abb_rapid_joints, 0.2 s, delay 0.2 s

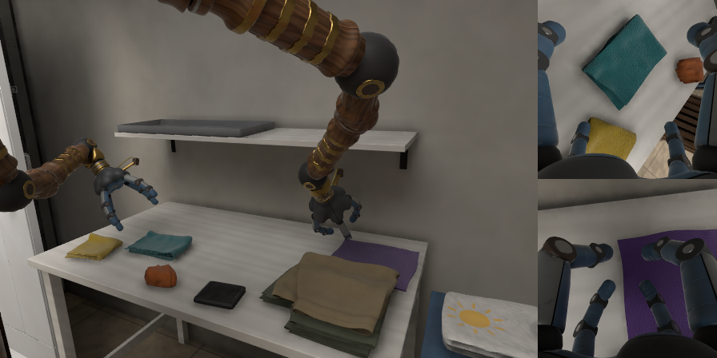R joints 39 73 -127 74 21 -38 -128, 873 -314 94, 66 -10 -74, -62 -62 -47, 60, tips 0 -40 179, 40 0 179, 0 40 179, -40 0 179. L joints 32 18 -3 82 42 -111 81, 628 356 133, 10 -64 -76, 12 -75 65, 193, tips 0 105 180, 107 0 179, 0 -107 179, -107 0 179. Torso joints 543. Base. Camera -216 -629 545, 85 45 -25, 46 -89 -3
T_ROB_R: MoveAbsJ [38.8,72.7,-126.9,74.0,21.2,-38.5,-127.9], vmax, fine, tool0;
T_ROB_R: g_MoveTo 59.5;
T_ROB_R: Set_thumb [0.0,-39.6,179.0];
T_ROB_R: Set_index [39.6,-0.2,178.9];
T_ROB_R: Set_middle [0.0,39.5,178.5];
T_ROB_R: Set_ring [-39.9,0.5,178.9];
T_ROB_L: MoveAbsJ [32.2,18.3,-3.0,81.9,41.7,-110.6,81.0], vmax, fine, tool0;
T_ROB_L: g_MoveTo 192.7;
T_ROB_L: Set_thumb [0.0,105.1,179.6];
T_ROB_L: Set_index [107.2,-0.1,178.9];
T_ROB_L: Set_middle [0.0,-107.1,179.4];
T_ROB_L: Set_ring [-107.1,0.2,179.1];
Set_torso [543.0];
Set_base [0.0,0.0,0.0];

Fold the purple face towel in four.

T_ROB_R: MoveAbsJ [37.3,72.6,-127.1,70.9,22.6,-35.9,-129.2], vmax, fine, tool0;
T_ROB_R: g_MoveTo 59.8;
T_ROB_R: Set_thumb [0.0,-39.2,179.0];
T_ROB_R: Set_index [39.7,-0.2,178.8];
T_ROB_R: Set_middle [0.0,38.9,178.5];
T_ROB_R: Set_ring [-40.0,0.5,178.9];
T_ROB_L: MoveAbsJ [32.1,15.6,-2.1,86.6,44.6,-110.3,80.3], vmax, fine, tool0;
T_ROB_L: g_MoveTo 163.2;
T_ROB_L: Set_thumb [0.0,92.7,179.3];
T_ROB_L: Set_index [86.9,0.0,179.0];
T_ROB_L: Set_middle [0.0,-87.8,179.2];
T_ROB_L: Set_ring [-87.1,0.2,179.0];
Set_base [0.1,-0.2,0.0];
